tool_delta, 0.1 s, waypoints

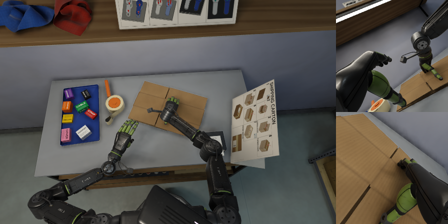R 15 1230 602, 1 100 2, 20 -2 98, 96, tips 17 -37 106, 21 130 107, 4 131 108, -12 131 104, -31 125 83. L -170 1083 413, 35 57 74, -24 82 -52, 96, tips 15 12 123, 21 -106 124, 4 -106 125, -13 -107 122, -28 -104 102. Base. Camera 1237, 1 90 44, 100 -1 0

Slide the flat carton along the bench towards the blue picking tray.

R513448507500500500500t502502502i500500501m502494503l500500500 L500500500500499499500t500500500 B500500500
